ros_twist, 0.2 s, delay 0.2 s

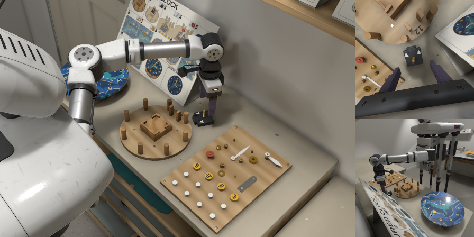R 778 87 65, 0 0 -100, 45 89 0, 76. Base. Camera 17 -582 1020, 48 51 -72, 74 -67 2

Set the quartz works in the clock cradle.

twist: {linear: {x: 0.000, y: -0.001, z: -0.112}, angular: {x: 0.00, y: 0.00, z: 0.00}}
gripper: {position: 0.076}
cmd_vel: {linear: {x: 0.000, y: 0.000}, angular: {z: 0.00}}
